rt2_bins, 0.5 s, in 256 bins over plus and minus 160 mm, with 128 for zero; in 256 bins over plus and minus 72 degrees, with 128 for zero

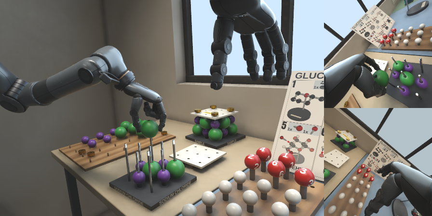R 502 -340 293, 0 0 -100, 100 0 0, 96, tips 17 -13 122, 29 106 123, 6 107 125, -18 107 121. L 519 -23 144, 0 0 -100, -85 52 0, 28, tips 16 -15 124, 26 -74 125, 6 -45 63, -14 -42 56. Base. Camera 174 -570 329, 57 80 -20, 80 -59 -8

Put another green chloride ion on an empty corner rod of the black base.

0 128 128 128 128 128 128 0 128 128 128 128 128 128 128 128 128 128 128 128 127 128 86 128 128 128 220 128 128 128 128 128 128 128 128 128 128 128 128 128 128 128
